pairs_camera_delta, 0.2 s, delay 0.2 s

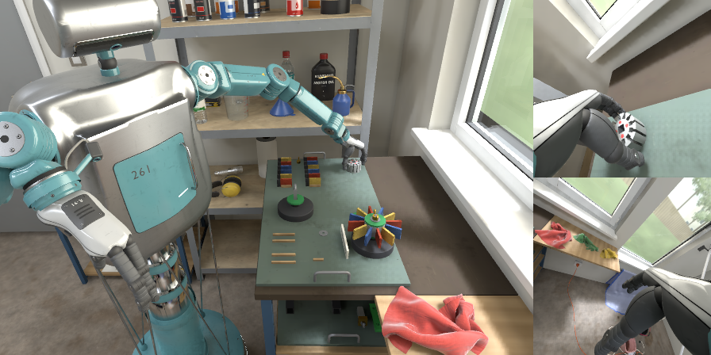R -203 143 486, 6 85 52, 81 26 -52, 96, tips 15 -12 123, 21 106 124, 4 106 125. L 354 -54 1400, 5 85 52, -89 28 -36, 71, tips 15 -3 125, 23 -89 125, 7 -88 125. Base. Camera 1541, -6 -85 -52

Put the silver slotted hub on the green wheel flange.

L: position x=+0 y=+0 z=+0 grip=-12 thumb thumb_x=+0 thumb_y=-5 thumb_z=+0 index index_x=+0 index_y=+8 index_z=+0 middle middle_x=+0 middle_y=+8 middle_z=+0 | base forward=+0 left=+0 turn_left=+0.0
